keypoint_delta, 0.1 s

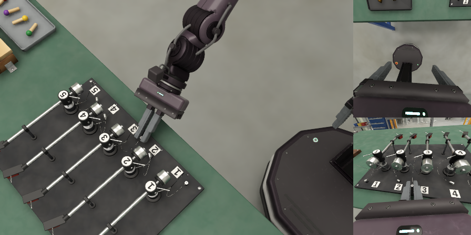R -96 781 333, -48 50 -72, -83 0 56, 7. L 310 593 228, 0 100 0, -61 0 79, 110. Camera 796, -2 90 43, 100 2 0

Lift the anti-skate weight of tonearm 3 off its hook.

R500500500513500492488500509 L500500500500500500500500500
